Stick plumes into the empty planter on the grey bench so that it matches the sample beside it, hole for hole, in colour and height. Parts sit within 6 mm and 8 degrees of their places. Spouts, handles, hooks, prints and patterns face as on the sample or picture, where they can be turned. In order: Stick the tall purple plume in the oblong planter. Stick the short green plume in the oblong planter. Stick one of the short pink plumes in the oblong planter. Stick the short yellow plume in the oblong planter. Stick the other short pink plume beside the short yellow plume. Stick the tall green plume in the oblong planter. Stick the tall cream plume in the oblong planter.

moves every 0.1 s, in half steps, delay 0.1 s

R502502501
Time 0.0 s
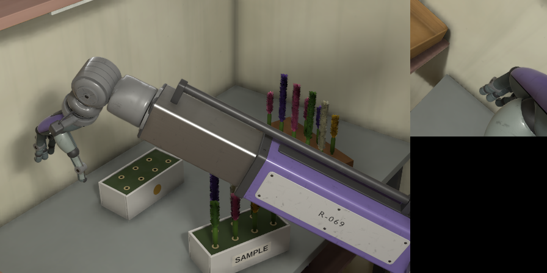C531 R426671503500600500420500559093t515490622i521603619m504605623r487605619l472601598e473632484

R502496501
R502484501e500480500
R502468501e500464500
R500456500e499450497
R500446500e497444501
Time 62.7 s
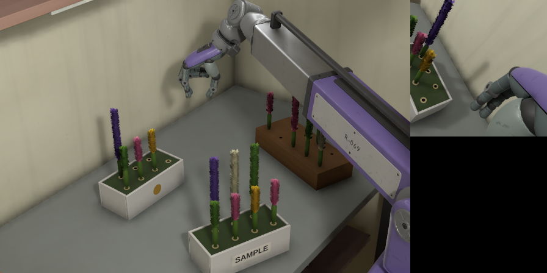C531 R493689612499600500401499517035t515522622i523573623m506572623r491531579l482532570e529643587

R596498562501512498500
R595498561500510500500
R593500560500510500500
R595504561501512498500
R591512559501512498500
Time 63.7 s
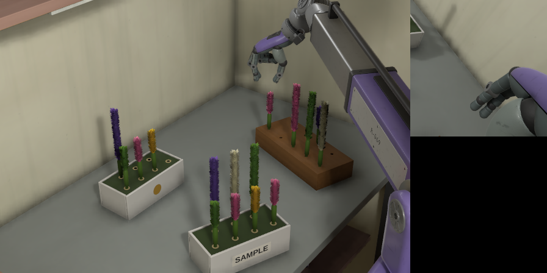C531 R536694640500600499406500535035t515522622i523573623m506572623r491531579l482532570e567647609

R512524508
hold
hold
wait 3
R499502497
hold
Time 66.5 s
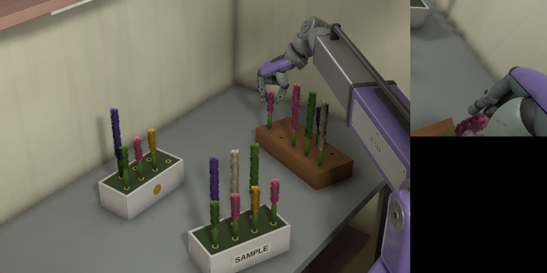C531 R539711642500600500407500536016t515531622i524566623m506558623r491531578l482532571e570662611

Rt501510497i500493499m500497498r500499498l501500499
Rt501515495i499491498m500495497r500499496l502499496
Rt501513496m500493497
R500498500t500512496m499492497r500499496l502499496
R498492499t500513495i499495499m499491496r500499496l502500496
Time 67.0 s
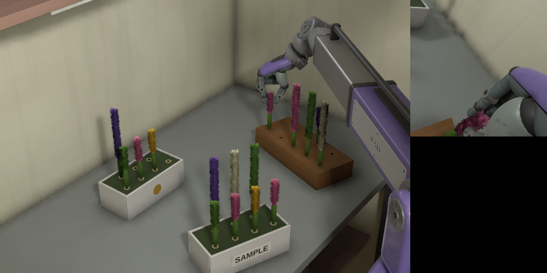C531 R539711642500600500407500536010t516534622i523561622m507558623r491530575l483531567e570662611

R499482497r500499496l501500496
R501468498r500499496l501499496
R501456498r500499496l501499496
R500448500r500499496
R500452500r500499496
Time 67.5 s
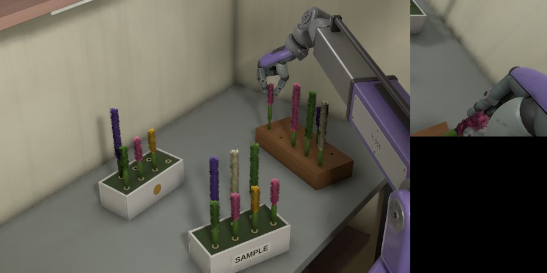C531 R539703642500600500407500536009t515535621i523560622m506558623r492529570l484530560e570656610

R500466500r500499496l500501499
R501482498
hold
Rr500500497l500501499
R500502500
hold
R498500499
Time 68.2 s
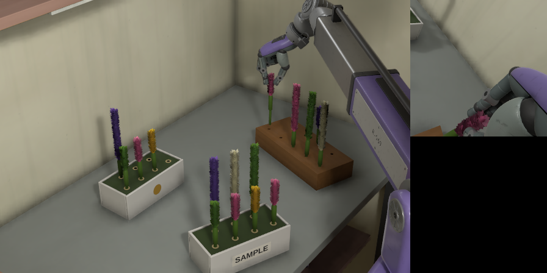C531 R539697642500600500407500536009t515535621i523560622m506558623r492528565l483531557e570649611

R487498491m500492497r500501498
R472496479
R454492468
R438488458500498500500
R425484449499496502500
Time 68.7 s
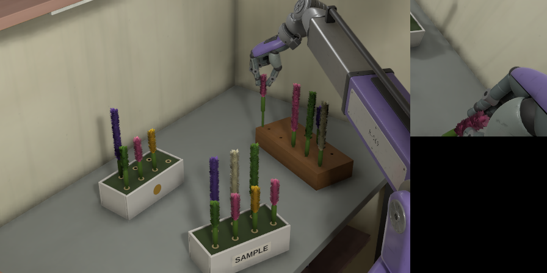C531 R531695637501600500407501536010t515535621i523560622m506558623r492529564l483531557e565649607

R417482443501496503500
R413482441502496501500
R412482440500494500500
R412484440t499513496m499492496
R412482440499496502500
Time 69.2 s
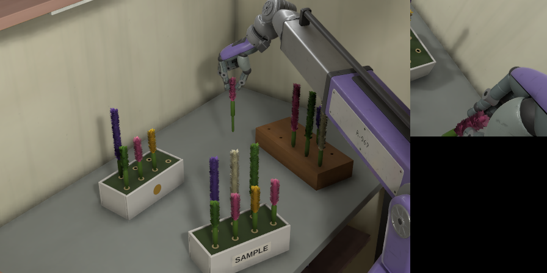C531 R510690623500600500405500532010t515535621i523560622m506558623r492529564l483531557e547645595

R412482440499494502500
R412482440t500513495
R412486443500496500500
R411490442500496500500
R416502444500494500500
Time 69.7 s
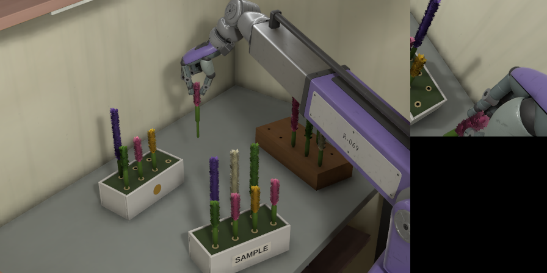C531 R487686607500600500404500528009t515535622i523560622m506558623r492529564l483531557e528641582

R425516449499494502500
R442526460499496502500
R455532469499496502500
R474532480
R488528489
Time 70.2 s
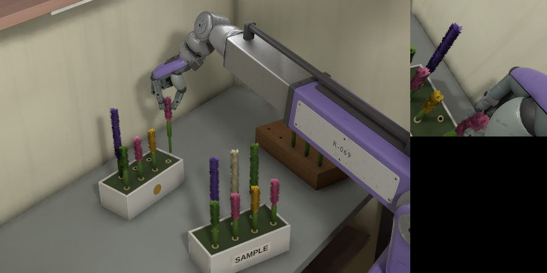C531 R471691596500600500403500524009t515535622i523560622m506558623r492529564l483531557e513644573

R497516496
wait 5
R502502501
hold
hold
hold
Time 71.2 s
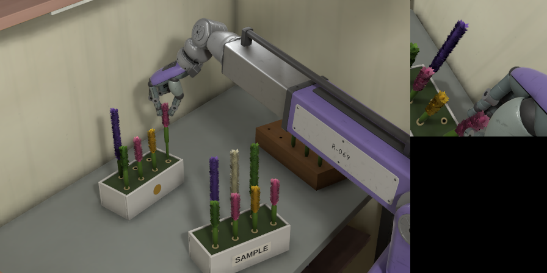C531 R470694596500600500403500524009t515535622i523560622m506558623r492529564l483531557e512647573

R503504499
R504506497
R502510496
R501512498
R500514500
R502512501
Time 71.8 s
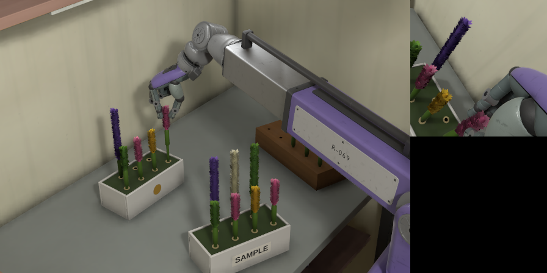C531 R470696596500600500403500524009t515535622i523560622m506558623r492529564l483531557e512649572

R500508500
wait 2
Rt500515494i499494498m500491496
Rt501517493i499493498m500490495
R501506498t501518492i499492498m500489495
R501514498t500512496i500495499m500492497r500500498
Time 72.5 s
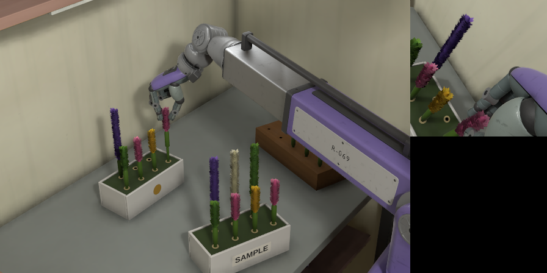C531 R470697596500600500403500524009t515535622i523560622m506558623r492529564l483531557e512650572

R499524497t500513495m499491496
R499534497t500515494i499494498m499490495
R499542497t501517493i498493498m499489495
R500544500t501518493i498492498
R500538500
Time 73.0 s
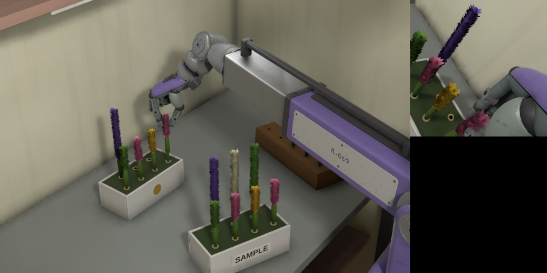C531 R470702595500600500403500524009t515535621i524560622m506558623r492529564l483531556e512654572

R500530500
R500522500
hold
hold
hold
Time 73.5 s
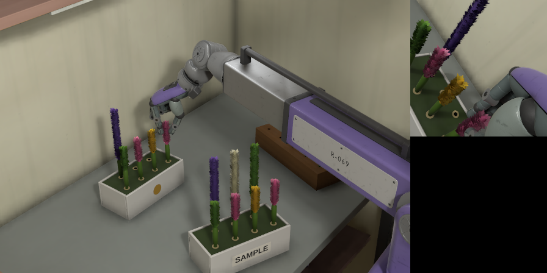C531 R470707595500600500403500524008t514535621i523559622m506557623r492529564l483531556e512658572

R501508498t501509497i499496499m500495498r500500499
R501502498t501500500i499500500m500501500r499500500
R500502500t500499500i500501500r499500500
Rm500501500r500500499
Rt500500499i500501500m500501500r500500499
Rt500499500i500501500m500501500
Rt500496500i500505501m500505500r500500501l500500501
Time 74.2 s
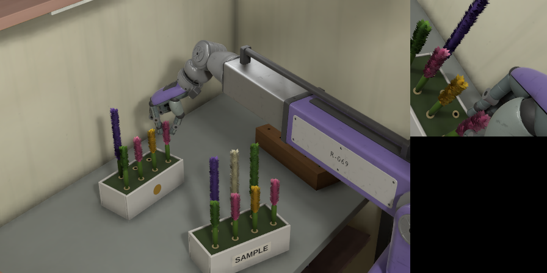C531 R470707595500600500403500524013t514532622i523561623m506559623r492528564l483531557e512658572

Rt500491500i500509500m500511499r500501505l499501504
Rt500490500i500510500m500512500r500501505l500500506
Rt501494500i500508500r499503507l500500509
Ri500503499r499502508l500501507
Rr499501503l500500506
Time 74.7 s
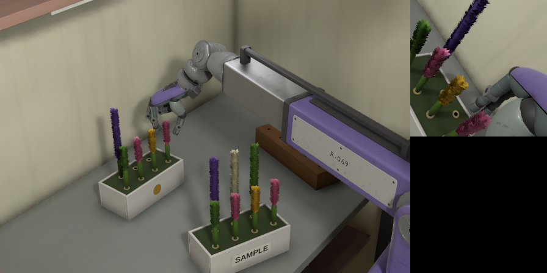C531 R470707595500600500403500524034t514523622i523571624m506571623r492530570l482531562e512658572

Rr500501503l500500505
R501494498r500500502l500501504
R500478500
R502462501500504500500r500500502
R503452499500510500500
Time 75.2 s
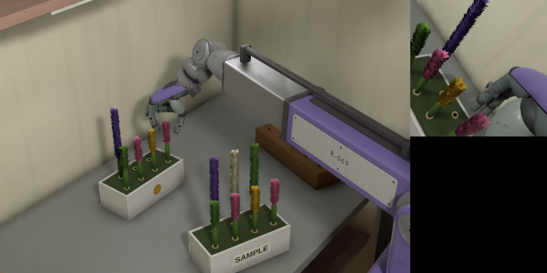C531 R469705595500600500403500524035t515523622i523572623m506572623r492531577l482532570e512657572

R510448498500518500500
R522452500500524500500
R543460504500530500500
R568462507500534500500
R589464511500536500500
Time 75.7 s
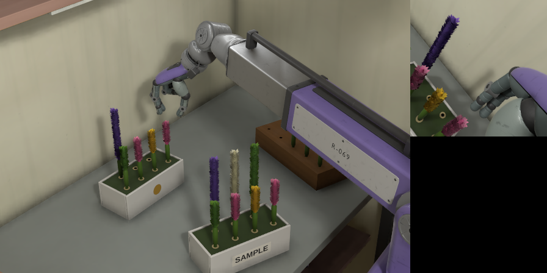C531 R474692596500600500409500541035t515523622i523572623m506572623r492532578l482533570e515646567

R601468513500536500500
R606472513501536498500
R606472513501536498500
R606472513501536498500
R606474513500536500500
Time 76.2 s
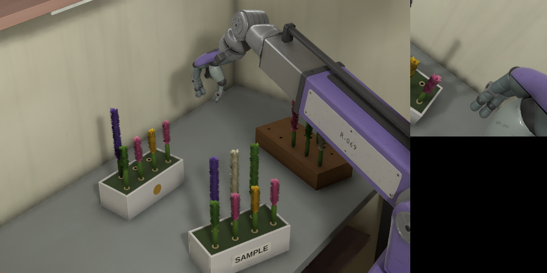C531 R499684599499600500426500567035t515523622i523572623m506572623r492532578l482533570e534639561

R604476512500538500500
R606476513499538497500
R606476513499538497500
R607476514501538498500
R606478513501536498500
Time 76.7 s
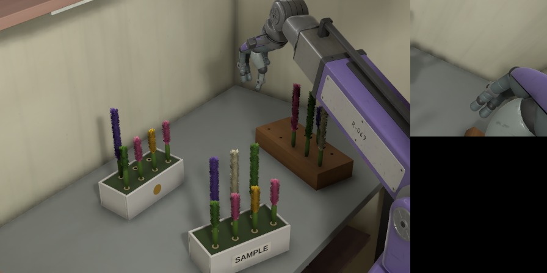C531 R526677602499600500452500588035t515523622i523572623m506572623r492532578l482533570e552634557

R602484511499536497500
R595494512499536497500
R582506510501536498500
R567516509500532500500
R555524507500526500500
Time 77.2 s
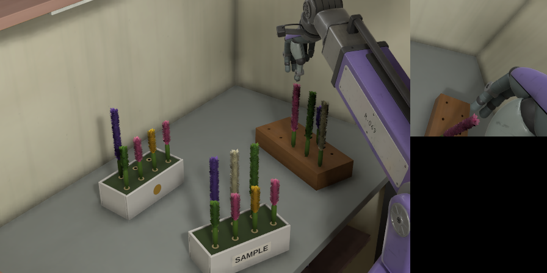C531 R550673605499600500483500599035t515523622i523572623m506572623r492532578l482533570e566631555

R541530507499518497500
R523530503499510497500
R511524501501506498500
hold
hold
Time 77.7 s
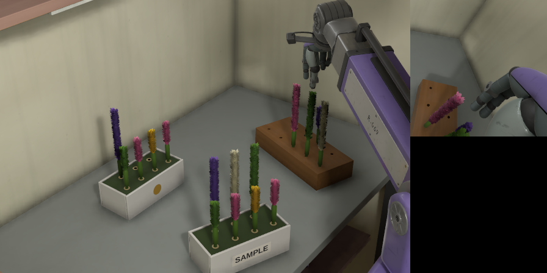C531 R559679606500600500498500600035t515523622i523572623m506572623r492532578l482533570e570636555

R500502500
hold
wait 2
R504516496
R508532493t500501500m500498500
R508544493t500504500i501497500m500495500
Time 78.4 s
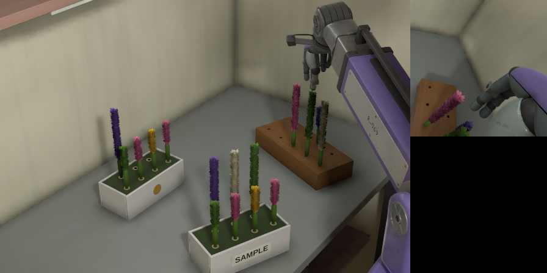C531 R560681606500600500498500600035t515523622i523572623m506572623r492532578l482533570e570638554

R504548496
R503542499t500504500i500497500
R500534500t500504500i500496500m500497500
R500522500i500493500m500495500
R500514500t500503500i500497500m500495500
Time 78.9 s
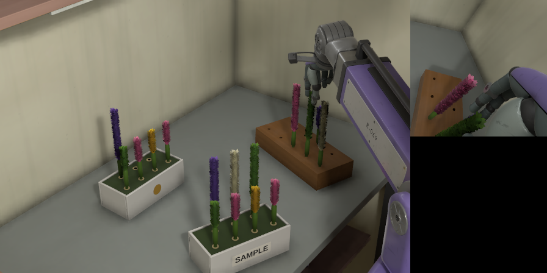C531 R561691605500600501498499600025t515527622i524568623m506567623r492532578l482533570e571646553

Rt500503500i500496500m500496500
Rt500503500i500497500
Rt500504500
Rt500502500i500499500m500498500r500500499
Rt500508497i499496499m500495498r500499497l501499498
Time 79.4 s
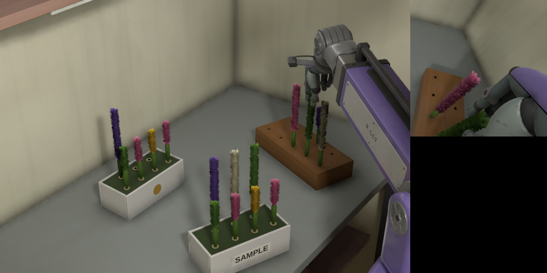C531 R561692605500600500498500600015t515532622i524562623m506562623r492532578l482533570e571647553

Rt499502500i500497499m500497500r500500499l501500501
Rt499499501i500499500m501500500
Rt500505499i500498500m500497499l500500501
Rt502514495i499495499m500494497r500499496l501499497
Rt503521491i498491497m499490495
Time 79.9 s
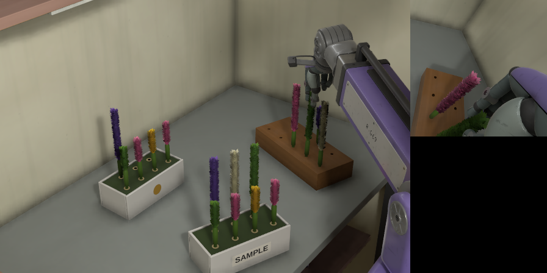C531 R561692605500600500498500600012t515533622i524560622m506560623r492532578l482532570e571647553

Rr500499496l502499496
R501498498t502519492i498489497m499489496r500499496l502500496
R501494498r500499496l502500496
R500482500r500499496l501499496
R500468500r500499496l501499496
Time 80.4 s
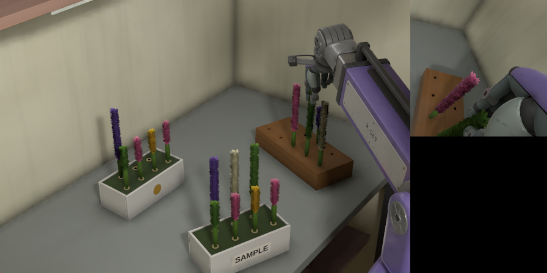C531 R561691605500600501498499600008t516535621i524559622m505558623r492530572l483531564e571647553

R500456500
R500448500i498491497r500499496l500500497
R501454498
R501468498r500499496
R500484500r500500496l500501499
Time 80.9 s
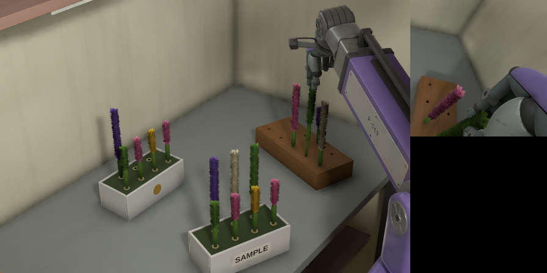C531 R561680605500600501498499600008t516535621i523559622m505558623r492529567l483530559e571637553

hold
hold
hold
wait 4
R481500497
R462496495
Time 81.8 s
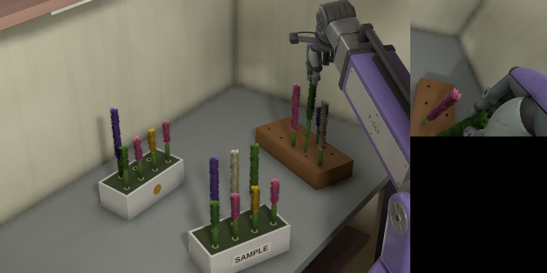C531 R561678605500600501498499600008t516535621i523560622m505558623r492529565l483531557e571636553

R439494487
R425492480500498500500
R407488476t501519492r499500498l501500500
R397486473499496502500
R395488469499496502500
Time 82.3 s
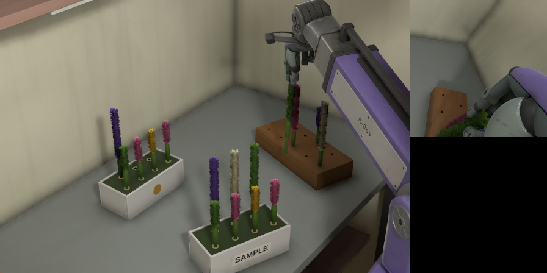C531 R545676601500600501497499600008t516535621i523560622m505558623r492528564l483531557e558634551

R394490467499494502500
R394490462500494500500
R397488460500494500500
R401480457499492502500
R404474456499490502500
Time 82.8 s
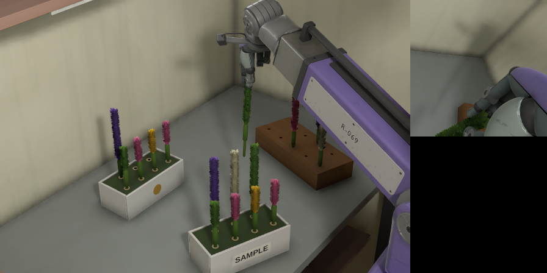C531 R518672592501600501493499600008t516535621i523559622m505558623r492528564l483531557e536631545

R405474461499488502500
R403480469499488502500
R406496482499488502500
R406512495500488500500
R405530511500488500500
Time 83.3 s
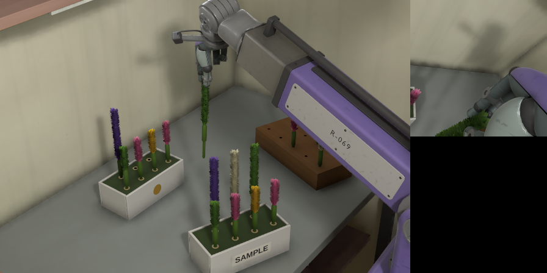C531 R493667584500600500483500599008t516535621i523559622m505558623r492528564l483531557e517626539

R407540520499492502500t500519492
R411540529499498502500
R419532536499504502500
R434514538501514503500
R448498537502520501500
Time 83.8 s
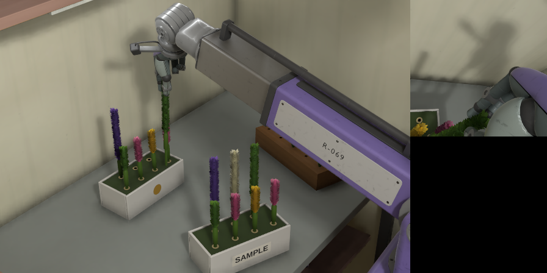C531 R469675589501600500479501598008t515536621i523559622m505558623r492528564l483531557e496631546

R465490529502522501500
R475492523500520500500
R485500517500516500500
R492508512502510501500
hold
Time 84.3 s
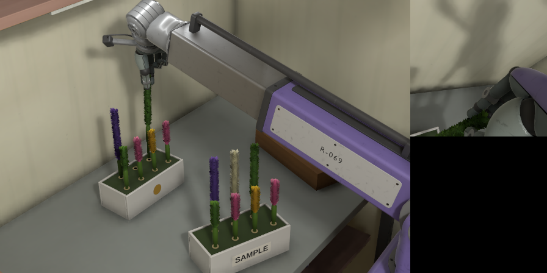C531 R459674596500600500496500600008t515536621i523559622m505558623r492528564l483531557e483630553

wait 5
R503500499
hold
hold
hold
R504502504
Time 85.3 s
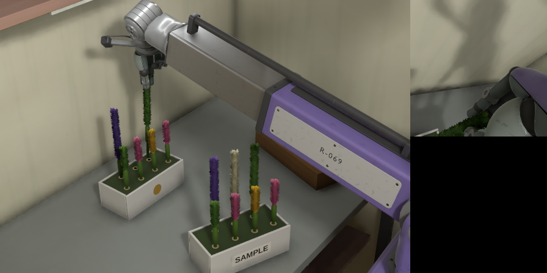C531 R459675597500600501498499600008t515536621i523559622m505558623r492528564l483531557e482631553

R505502507
R504506506
R502508501
R503510499m501489495
R503512499
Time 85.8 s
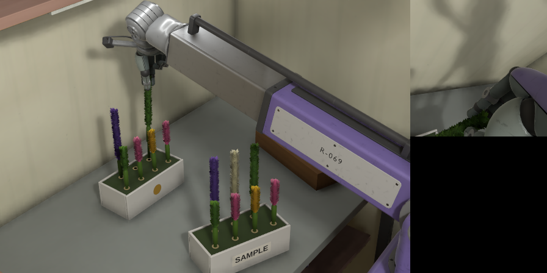C531 R460676598500600501498499600008t515536621i523559622m505558623r492528564l483531557e483632554

R500514500
R500512500
R500510500
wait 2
R500498500
R500490500
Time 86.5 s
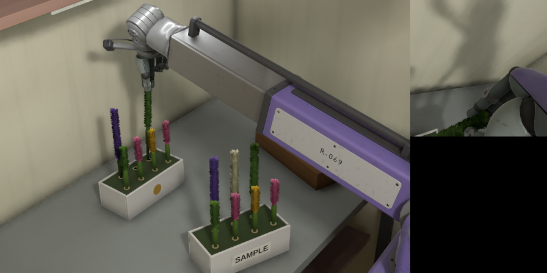C531 R460677598500600501498499600009t515535621i524559622m507559623r492528564l483531557e483633554

R500490500
hold
hold
hold
R504500497
R504498496
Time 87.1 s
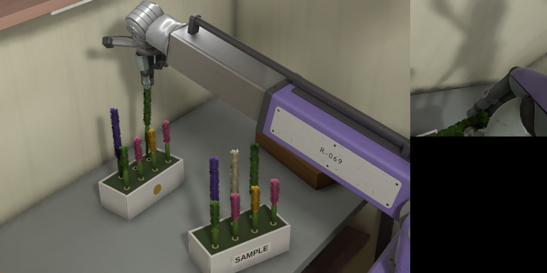C531 R460676598500600501498499600009t515535621i524559622m507559623r492528564l483531557e483632554

R503498495t502520492i499492498m498488494
R502500496
hold
hold
hold
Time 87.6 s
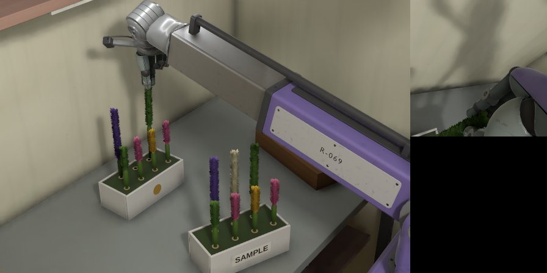C531 R460675597500600501498499600008t516536621i524560622m506558623r492528564l483531557e483631553

R496500500
R489500499
R491504500
R497506501
R502508501
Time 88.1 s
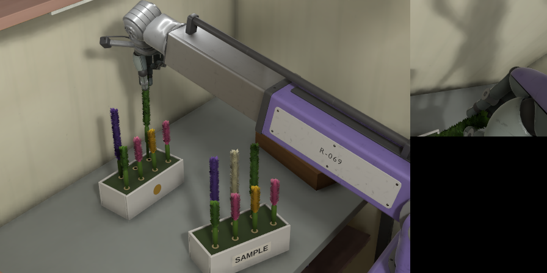C531 R459675597500600501498499600008t516536621i524560622m506558623r492528564l483531557e482631553

R503512499
R501514498
R500512500
R500510500
hold
hold
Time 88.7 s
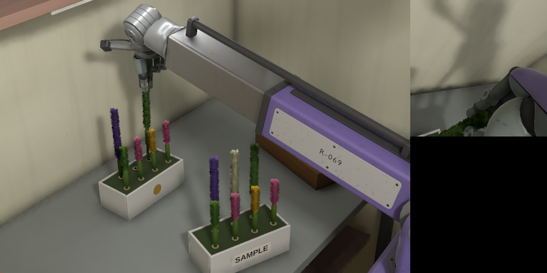C531 R459677597500600501498499600008t516536621i524559622m505558623r492528564l483531557e482633553

R502498501
R502488501i498491497
R500488500
R501494498
hold
hold
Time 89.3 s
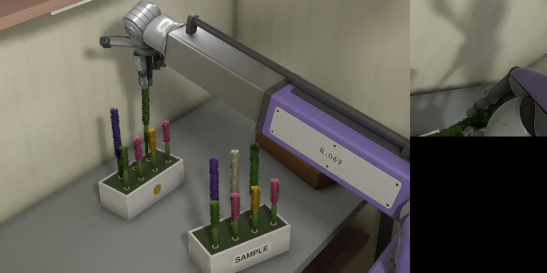C531 R459675597500600501498499600008t516536621i524559622m505558623r492528564l483531557e482631553

hold
R508502502
R513502502
R511504501
R504504500
R502508501
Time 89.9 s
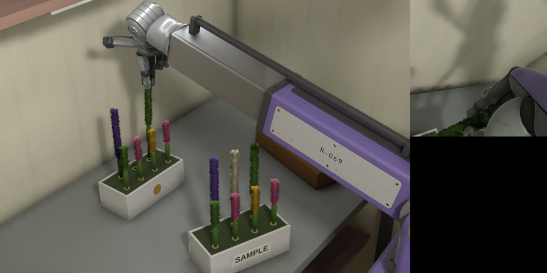C531 R460676597500600501498499600008t516536621i524559622m505558623r492528564l483531557e483632553

R502512501
R501514498
R501512498
R500508500
hold
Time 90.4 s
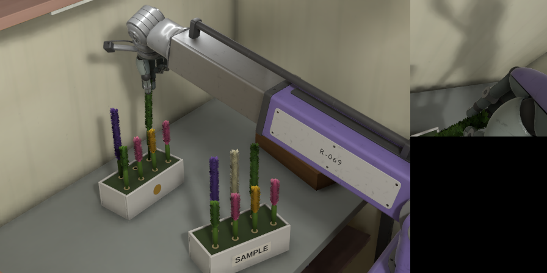C531 R460678597500600501498499600008t516536621i524559622m505558623r492528564l483531557e483634553

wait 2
R496510500
R489520499
R486530497
R487540498
R491544500
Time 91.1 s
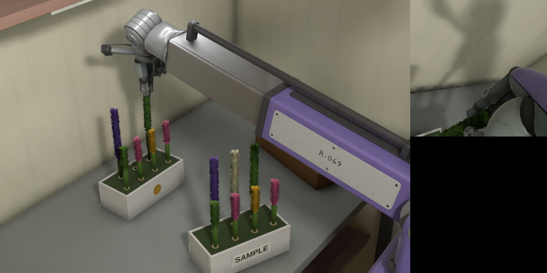C531 R458680597500600501498499600008t516536621i524559622m505558623r492528564l483531557e481636553

R496542500
R498534499
R500528500
hold
hold
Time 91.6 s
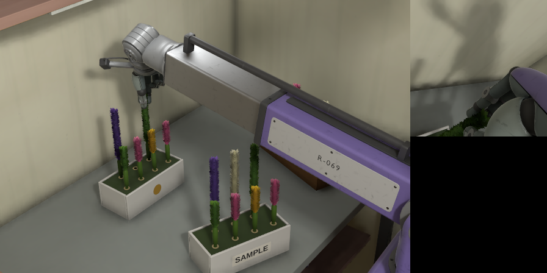C531 R457688597500600501498499600008t516536621i524559622m505558622r492528564l483531557e480642553

R500514500
R500514500498500499500
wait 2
R500508500t500510496i499495499m500495498r500500499
R500504500t500501500i500501500m500501500r500499500l499500500
R500504500t500499500r499500500l499500500
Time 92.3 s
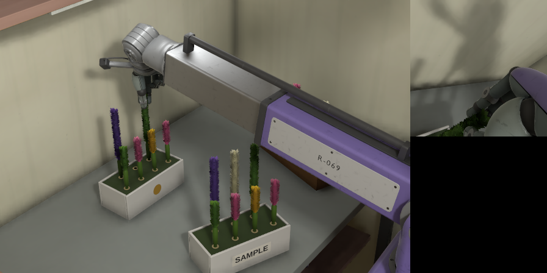C531 R457688597500600500498500600009t516535621i524560622m505558622r492528564l483531557e480642553

Rr500501500l501500500
Rt500499500i500501500m500500499r500501500l501500500
Rm500501500
Rt500495500i500505500m500506500l500500501
R503500499t500490499i500510500m500512500r500501505l500499505
Rt500489500i500511500m501512500r500501506l500501509
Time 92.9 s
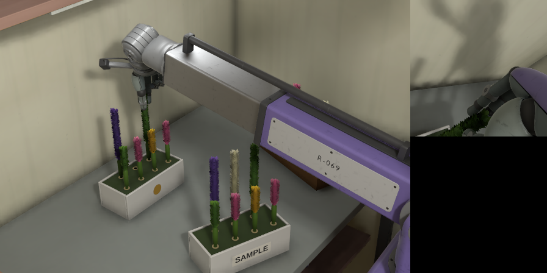C531 R457688597500600500498500600017t516531622i524564622m505563622r492529565l482531557e480642553

Rt499493500l500501506
Ri499503501m501503501r500500506l501500506
R504496502i499500501r499500505l501500505
R510482503r499500505
R527468505500496500500i500499500r499501503
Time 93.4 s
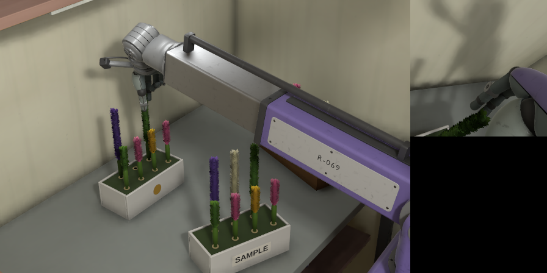C531 R457687597500600500498500600036t515522622i524573623m506573623r492530575l482530567e480642553

R551462510500492500500r500501502l500501502
R578464514500490500500r500501501l500501502
R597472517500488500500r500501501
R610480517500486500500l500501502
R614484513500484500500
